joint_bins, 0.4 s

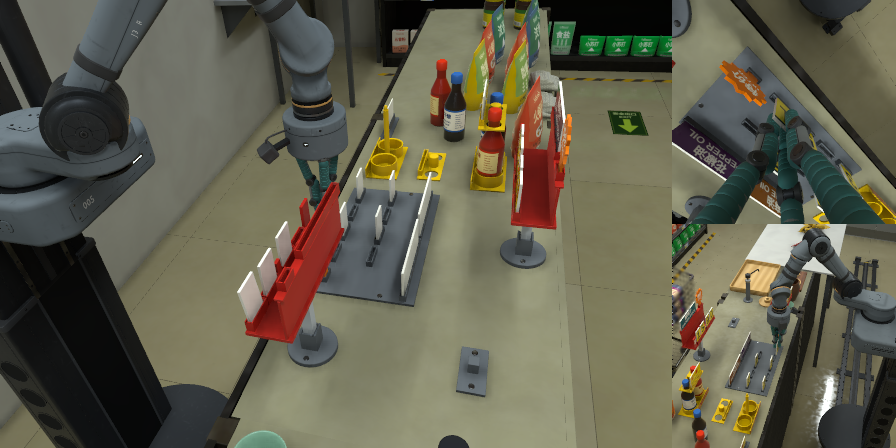R joints 6 -40 32 121 -8 31 -64, 480 160 100, 0 0 -100, -100 0 0, 8. Torso joints 859. Base. Camera 763 -552 649, -28 75 -60, 95 29 -9

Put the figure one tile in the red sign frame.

143 122 68 156 118 165 109 1 128 128 128 128
